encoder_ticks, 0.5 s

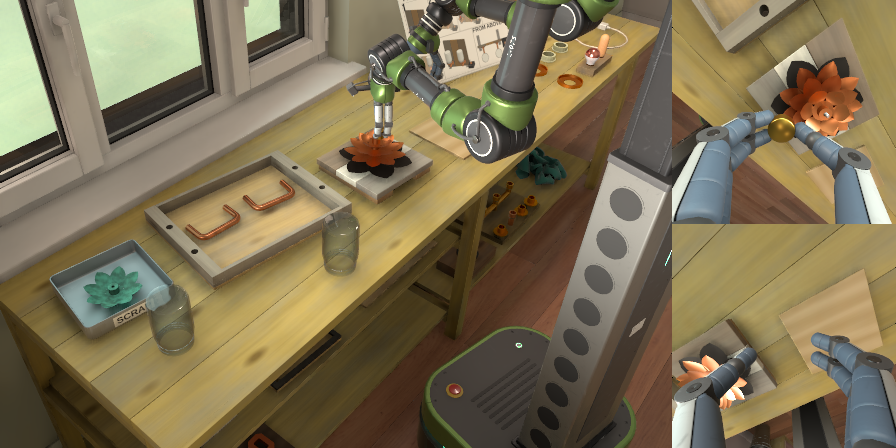R joints -5 26 60 39 -73 104, 639 -103 169, 0 1 -100, -28 -96 -1, 59, tips 0 -39 145, 12 38 147, -12 37 147. L joints -6 -2 98 19 -61 150, 510 149 176, -1 0 -100, 85 -53 -1, 21, tips 0 19 145, 12 -20 147, -12 -20 146. Torso joints 793. Base. Camera -541 1098 1059, 60 -47 -64, -61 -79 1
1989,2347,2726,2493,1217,3232,59,0,-39,145,12,38,147,-12,37,147,1985,2028,3168,2263,1349,3750,21,0,19,145,12,-20,147,-12,-20,146,793,0,0,2048

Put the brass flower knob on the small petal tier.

2110,2427,2598,2510,1190,3116,60,0,-39,145,12,38,147,-12,38,147,1925,2128,3052,2185,1402,3884,7,0,11,143,12,-12,144,-12,-14,144,793,0,0,2048
